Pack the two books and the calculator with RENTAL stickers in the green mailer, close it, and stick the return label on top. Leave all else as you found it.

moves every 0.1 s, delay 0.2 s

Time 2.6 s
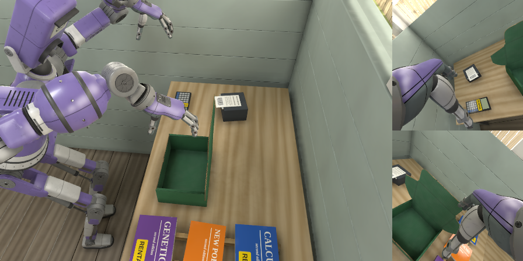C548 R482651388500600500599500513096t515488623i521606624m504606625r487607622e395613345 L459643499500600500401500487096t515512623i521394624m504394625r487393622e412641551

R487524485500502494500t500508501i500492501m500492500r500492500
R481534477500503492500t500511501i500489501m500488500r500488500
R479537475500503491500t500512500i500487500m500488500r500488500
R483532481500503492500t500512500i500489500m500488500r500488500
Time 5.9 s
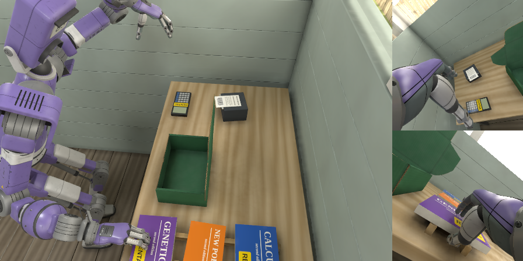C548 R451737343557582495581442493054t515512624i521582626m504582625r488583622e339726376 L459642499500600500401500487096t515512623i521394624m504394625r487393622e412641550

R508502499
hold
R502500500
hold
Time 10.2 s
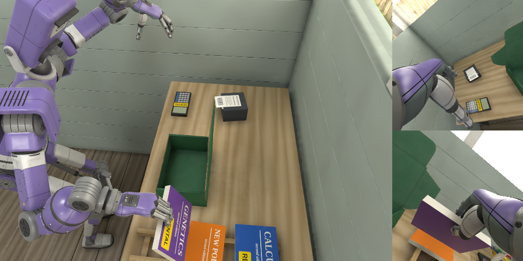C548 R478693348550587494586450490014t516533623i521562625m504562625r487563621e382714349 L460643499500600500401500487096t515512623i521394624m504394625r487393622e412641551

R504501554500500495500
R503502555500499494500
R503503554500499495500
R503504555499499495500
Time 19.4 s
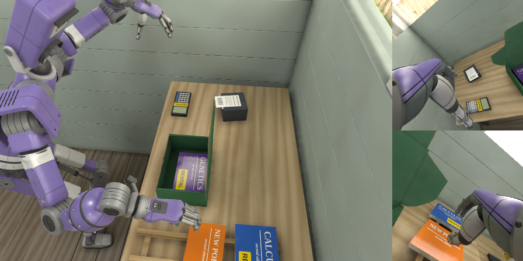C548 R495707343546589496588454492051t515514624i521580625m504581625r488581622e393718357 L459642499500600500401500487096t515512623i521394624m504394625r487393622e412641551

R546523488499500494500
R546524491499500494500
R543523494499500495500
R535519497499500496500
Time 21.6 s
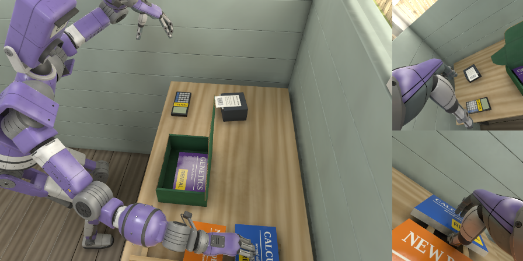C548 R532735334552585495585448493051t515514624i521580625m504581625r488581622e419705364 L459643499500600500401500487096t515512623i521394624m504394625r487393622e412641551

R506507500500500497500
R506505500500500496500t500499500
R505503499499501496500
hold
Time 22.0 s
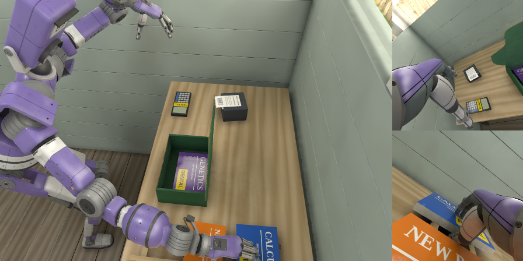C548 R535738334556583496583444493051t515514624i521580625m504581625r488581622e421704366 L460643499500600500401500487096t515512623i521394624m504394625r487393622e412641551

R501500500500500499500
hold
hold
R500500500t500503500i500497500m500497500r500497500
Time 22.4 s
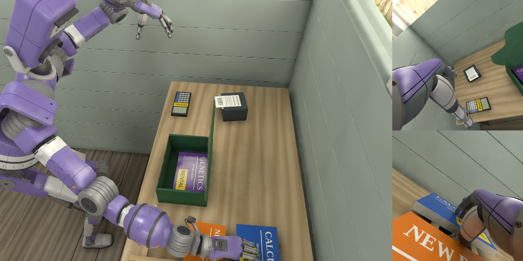C548 R536739334558582495581442493052t515513624i521580625m504581625r488581622e422703366 L459643499500600500401500487096t515512623i521394624m504394625r487393622e412641551

Rt500505500i500495500m500495500r500495500
Ri500495500r500495500
Rt500505500i500498500m500499500r500495500
Rt501509499i500497499m500498499
R500499500t501511499i499495499m500497499r500497500
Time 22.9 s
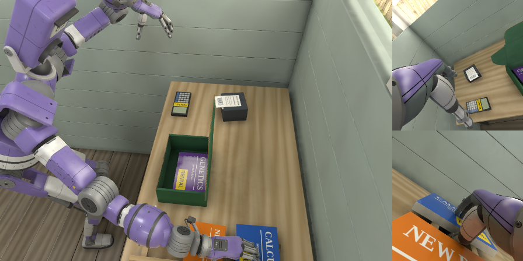C548 R536739334558581495581442493048t515515624i521577626m504579625r488576622e422703366 L459643499500600500401500487096t515512623i521394624m504394625r487393622e412641551

R499496500500500500500t501511498m500495499
R499493500500500499500t500511498i500494499
R499492500t500511498i500493499m500495499r500498500
R500491500500500499500t500511498i500492499m500495499
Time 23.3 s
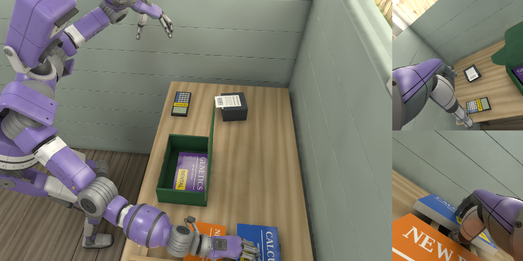C548 R535737334559581495581441493040t516521623i521575625m504577625r488573622e421704366 L459643499500600500401500487096t515512623i521394624m504394625r487393622e412641551

R500490500t500511498i500492499m500495499r500497500
R501489500500500499500t500511498i500492499m500496500
R502487499500500498500t500511498i500491499m500497500r500497500
R503485499500500498500t501512498i500491498m500496500r500497500
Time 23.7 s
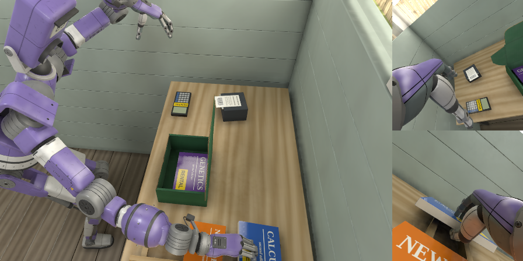C548 R536733334560580495580440493028t515527623i521570624m504571624r488570622e420705365 L459643499500600500401500487096t515512623i521394624m504394625r487393622e412641551

R504483499500500498500t501512498i500490498m500496500r500497500
R506482500499500498500t501512497i499490498m500496500r500497500
R508481500499500497500t501513496i499489497m500496499r500497500
R510480499500500497500t501514496i499488497m500495499r500496500
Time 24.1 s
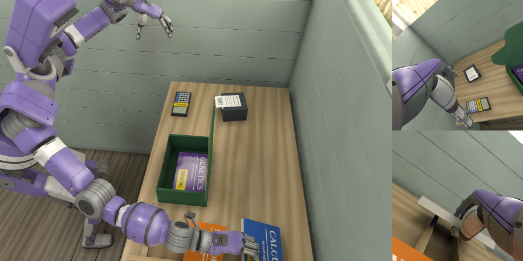C548 R538725334563578494577437493017t515533622i521565624m504566624r488566622e421704365 L460643499500600500401500487096t515512623i521394624m504394625r487393622e412641551

R511481499500500497500t501515495i500488497m500495499
R511482499500500497500t501516494i500487496r500497500
R510484499500500497500t502518494i500486496m500495499r500496499
R507490499t502519493i499486495m500495498r500495498
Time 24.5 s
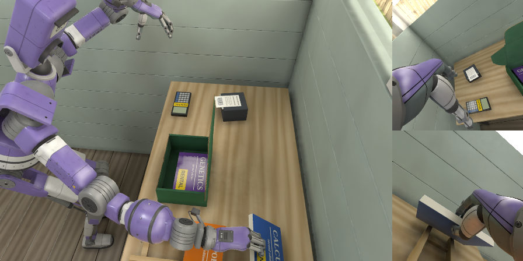C548 R543718333566575494574434493013t515535622i521562624m504564624r488564622e425699365 L460643499500600500401500487096t515512623i521394624m504394625r487393622e412641551

Rt502520493i499485495m501494498
Rt502522492i499483494m501493498
Rt502523491
hold
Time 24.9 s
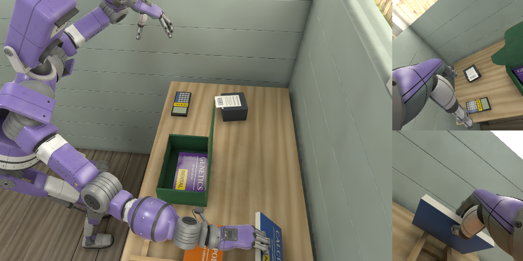C548 R544716333567574494574433493012t515535623i520562625m504562624r487562621e426697365 L460643499500600500401500487096t515512623i521394624m504394625r487393622e412641551

Ri500483493
R499499500
hold
hold
hold
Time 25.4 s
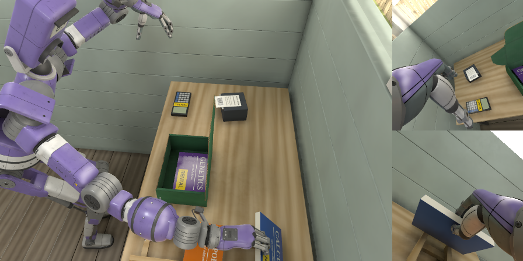C548 R544716333567574494574433493012t515535623i521562625m504562624r487562621e426697365 L460643499500600500401500487096t515512623i521394624m504394625r487393622e412641551

R499486499
R496473499
R485466496500501502500e489508492
R471469494500501505500
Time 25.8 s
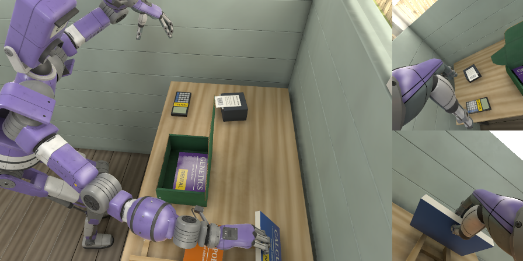C548 R543711333567574494574433493012t516535623i521562625m504562624r487562621e425697364 L460643499500600500401500487096t515512623i521394624m504394625r487393622e412641551

R460470492501502507500t501524491m500493497
R454474494501501508500
R450477497501501508500
R447481501501501507500
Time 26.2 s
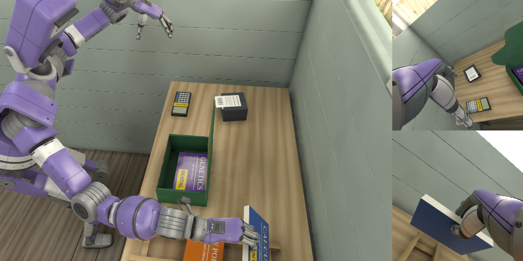C548 R525698330558581493581442491012t516535623i521562625m504562624r487562621e416703358 L460643499500600500401500487096t515512623i521394624m504394625r487393622e412641551

R447485506501500505500e469514488
R446487509500499505500e468514491
R446488511500499505500
R446488512501499504500
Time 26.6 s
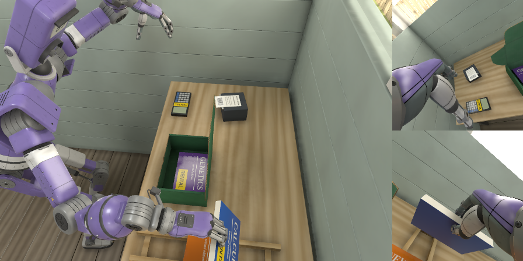C548 R506693332552585494584448490012t516534623i521562625m504562624r487562621e403708352 L460643499500600500401500487096t515512623i521394624m504394625r487393622e412641551

R448490518501499504500
R455492526
R468495539500500501500t500523490m500492496r501497499
R483498550500500499500e497515515
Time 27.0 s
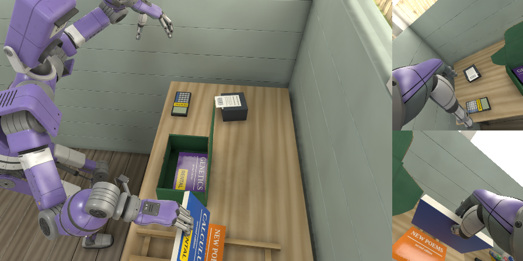C548 R484689339548588494587452489012t516534623i521562625m504562624r487562621e391713351 L460643499500600500401500487096t515512623i521394624m504394625r487393622e412641551

R495500556500499497500
R501502558500499496500
R504502557500499496500
R504502556500499496500
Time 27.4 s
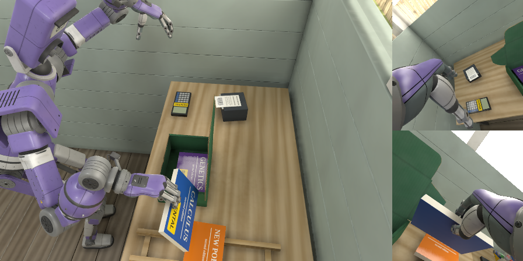C548 R480689361551586493585448489012t515534623i521562625m504562624r488562621e391719358 L460643499500600500401500487096t515512623i521394624m504394625r487393622e412641551

R503503556500499496500
R503503555500499495500
R503505555499500495500
R502506555499500494500
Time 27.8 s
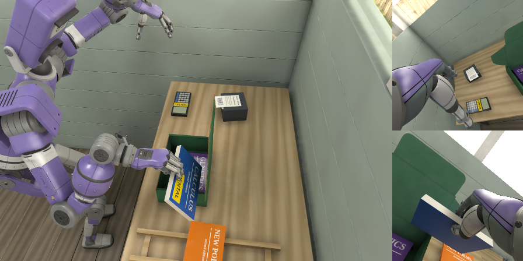C548 R482691385556583494582444490012t515534623i521562625m504562624r488562621e395724368 L460643499500600500401500487096t515512623i521394624m504394625r487393622e412641550

R502507555500499494500
R501507551500499494500
R501506541499500494500
R500504531499500496500
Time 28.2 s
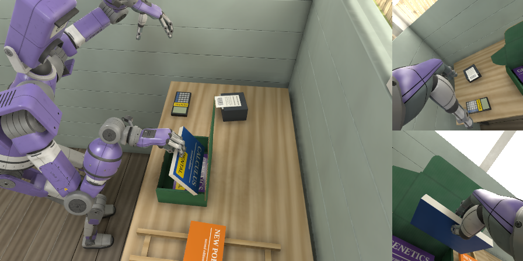C548 R483693408563578493577437491012t515534623i521561625m504562624r488562621e397729382 L460643499500600500401500487096t515512623i521394624m504394625r487393622e412641550

R500501516
hold
R500500500500500499500
hold
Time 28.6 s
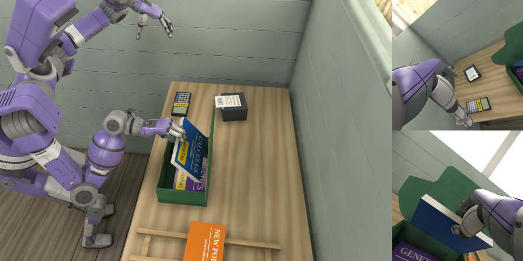C548 R484695416565576492575435491012t515534623i521561625m504562624r488562621e397731389 L460643499500600500401500487096t515512623i521394624m504394625r487393622e412641550

hold
R501511500
R502523500499499499500
R503531500498499498500
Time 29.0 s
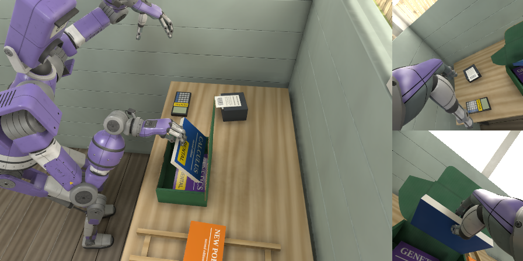C548 R484696416566575492575434491012t515534623i521561625m504562624r488562621e395731388 L460643499500600500401500487096t515512623i521394624m504394625r487393622e412641551

R503530500498499498500
R503526500
R503519500499500499500t500523491i499484494m501491495
R503514499
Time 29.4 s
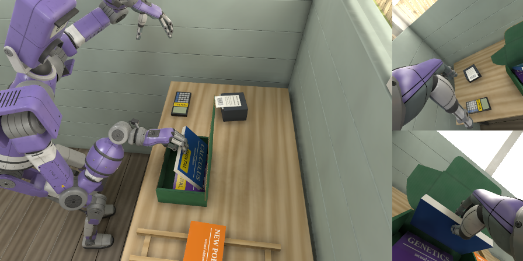C548 R486710416567574491574433494012t515534623i521561625m504562624r488562621e385734386 L460643499500600500401500487096t515512623i521394624m504394625r487393622e412641551

R503511500
R503510500
R503509500
R502505499
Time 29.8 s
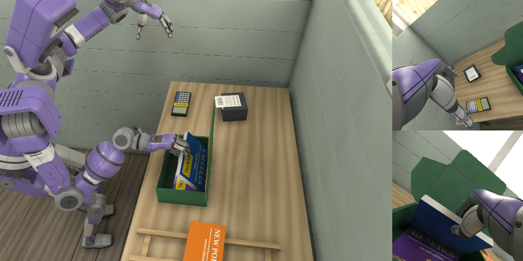C548 R487715416567574491574433494012t515534623i521561625m505561624r488562621e382734386 L460643499500600500401500487096t515512623i521394624m504394625r487393622e412641551

hold
hold
hold
Rt501500500i500506500m500506499r501507500
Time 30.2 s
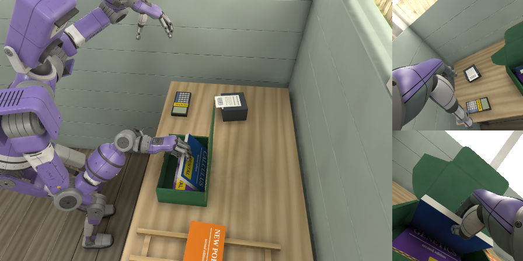C548 R488716416567574491574433494012t515534623i521561625m505561624r488562621e382734386 L460643499500600500401500487096t515512623i521394624m504394625r487393622e412641551

Rt500501500i499510501m501508500r501511502
Rt500501500i499513502m501513504r501513503
R500501500t500501500i500513502m501513504r500513502
Ri501513501m500513503r500513501
Ri502513500m500513502r499513501
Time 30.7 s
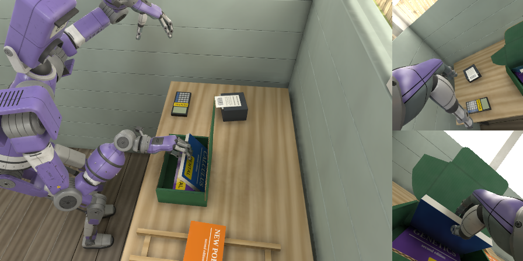C548 R487716416567573491573432494024t515533624i521573627m505572626r489574623e382734386 L459643499500600500401500487096t515512623i521394624m504394625r487393622e412641551

Ri501513499m500513501r499513500
Ri501513499m500514501r499513499
Ri501513498m500514500r500513498
Ri501513497m500514499r500513498
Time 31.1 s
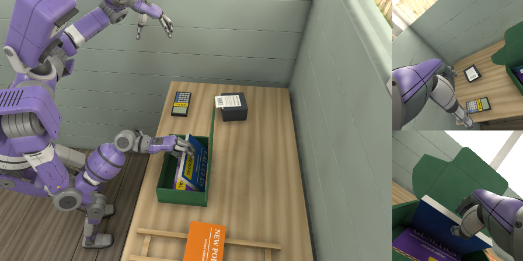C548 R488716416567573491573432494041t515533624i522589627m506589628r488590624e382734386 L459643499500600500401500487096t515512623i521394624m504394625r487393622e412641551

Ri501513496m500514498r500513497
Ri501513496m500514497r499513496
R500500500500500501500i501513495m500514496r499513495
R500500500501500504500i501512494m500513495r499513495e508498497
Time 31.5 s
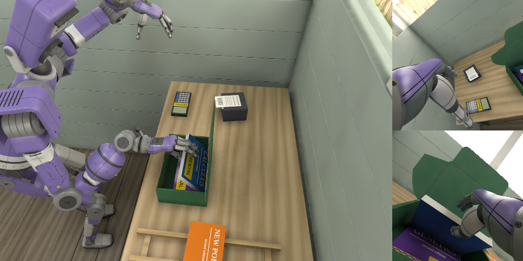C548 R488716416567574491573432494059t515532624i523606623m506607627r488607621e382734386 L459643499500600500401500487096t515512623i521394624m504394625r487393622e412641551

R499501500501500508500i501511494m500513495r499512494e512497498
R495505501502500511500i501511493m500513494r499512493
R492511501502501512500i501511493m501513494r499512492
R491516501502501513500t500501499i501510493m501512493
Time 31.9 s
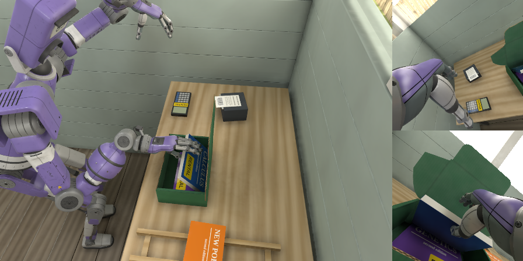C548 R486718416559580492580440493076t515533624i525623615m506626621r486625613e385734386 L460642499500600500401500487096t515512623i521394624m504394625r487393622e412641551

R491518501502500514500m500508495
R492520501502500515500
R493522501503501515500m500502499
R495522501503501515500
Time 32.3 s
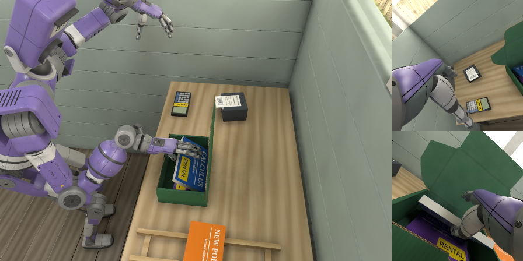C548 R482726416542591494590457491088t515532623i526633608m506638614r486633608e386734387 L460643499500600500401500487096t515512623i521394624m504394625r487393622e412641551

R497522500502501515500t500502500
R499521500502501513500
R499521500502500511500e507498500
R500517500501500507500
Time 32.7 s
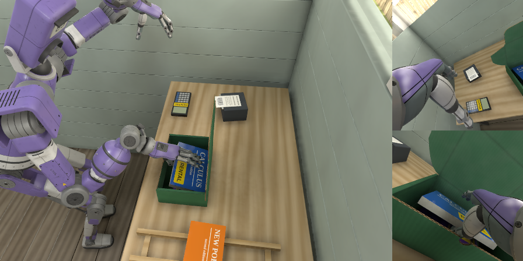C548 R480734417524597497596475488089t515532624i526633608m506639613r486633608e389733390 L459643499500600500401500487096t515512623i521394624m504394625r487393622e412641551

R500514500500500504500
R501509500500500502500
R500506500
R499504500500500503500m500495503
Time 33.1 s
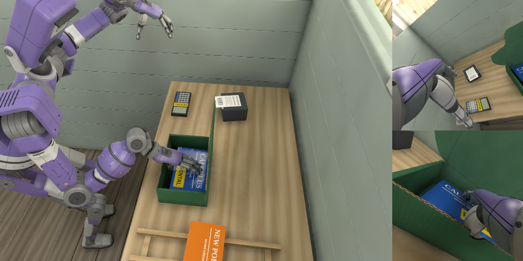C548 R479741417515599498598485488090t515532624i526633608m506641612r486633608e390733390 L459642499500600500401500487096t515512623i521394624m504394625r487393622e412641551

R497503500501500505500m500493504
R497502500501500507500m499491506
R496499500501500508500i500499501m499488508
R497488500i500498501m499489508
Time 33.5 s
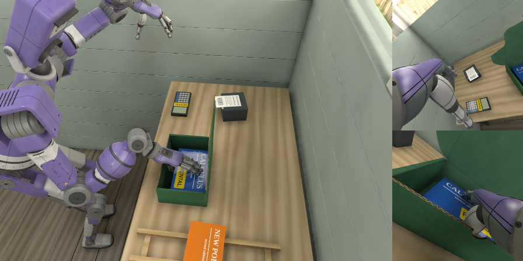C548 R479741417513599499598487488090t515533624i526634607m507643610r486634607e391733390 L459642499500600500401500487096t515512623i521394624m504394625r487393622e412641551

R500475500
R504462500500500499500i500500499m500499502
R507456500499500496500i500501499m500505497
R506461499499500495500i499500500m499505497r499500500
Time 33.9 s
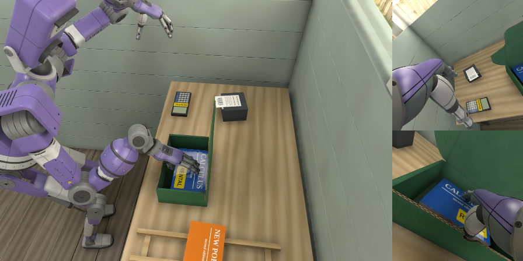C548 R478734417507600499599493488083t515533623i526632609m506633617r486634607e398731392 L460643499500600500401500487096t515512623i521394624m504394625r487393622e412641551

R505471499500500496500i499499501m499503498
R502485499500500498500
R501495500
hold
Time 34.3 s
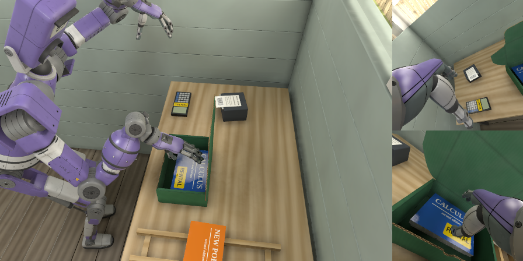C548 R481719417514599499598486488086t515534623i525632608m505639614r485634608e405728393 L459643499500600500401500487096t515512623i521394624m504394625r487393622e412641551

hold
R499498499504500500500t499496501i497480512m499476510r502474513 L503513502500501500500e493502508
R498495498509500499500t500493501i496459517m499459512r503465514e498500493 L506526505500502500500e485504517
R498494498513500499500t500494501i497459514m499460509r502467510e497499487 L508536508500503500500e479505521
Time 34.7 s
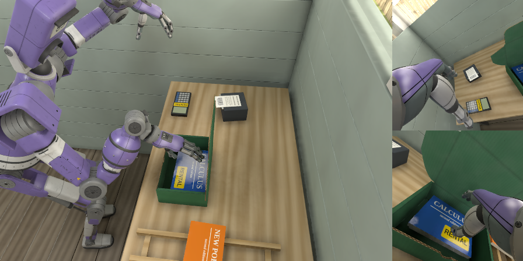C548 R481719416514599500598486488082t515533624i524627612m505634617r485628611e405728393 L460644499500600500401500487096t515512623i521394624m504394625r487393622e411641552

R498493497514500500500t500495500i499473505r501481503e496500491 L509541509500504500500e480510520
R498493497515500500500t500490500i500485501m500490500r500487501e494502499 L510545509500504499500e484518517
R497494498516500499500t500489500i500488500m500490500r500487500e493504502 L510547509500504499500e488524514
R497493497516500499500t500494500i500488500m500488500r500488500e493504497 L510547509500503500500e490527511
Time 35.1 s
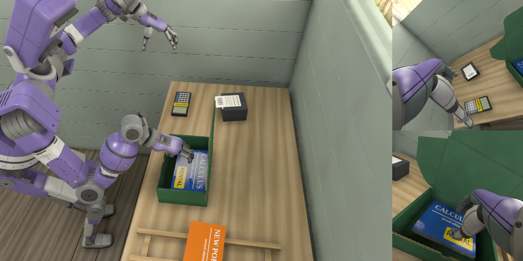C548 R480716416515597520598488485049t515525624i521585625m504594626r488593622e403728390 L464661503501600500400501493096t515512623i521394624m504394625r487393622e404646560

R497493497516500499500t500502500i500488500m500488500r500488500e493502491 L510546509500503500500e491529509
R498493497516500500500t500507500i500489500m500488500r500488500e493502494 L511546509500504499500e490527509
R498494497516499500500t500508500i500495500m500488500r500488500e492503500 L510546509500504499500
R497494498516499499500t500503500i500496500m500488500r500493500e491503498 L510546510500504500500
